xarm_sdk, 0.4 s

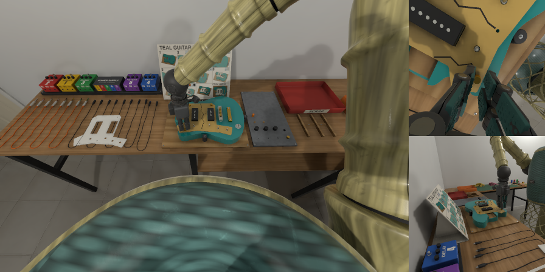R 545 156 100, 0 0 -100, -93 -36 0, 17. Base. Head 7 55. Camera 122 8 635, 57 7 -82, 12 -99 0
arm.set_servo_cartesian([545.0, 155.7, 100.2, 179.9, -0.1, -68.8])
arm.set_gripper_position(128)
base.move(0.0, 0.0, 0.0)
head.move(6.8, 55.0)

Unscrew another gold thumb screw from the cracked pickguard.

arm.set_servo_cartesian([544.2, 155.4, 81.8, 179.9, -0.1, -68.8])
base.move(0.1, 0.0, 0.0)
head.move(6.8, 54.9)
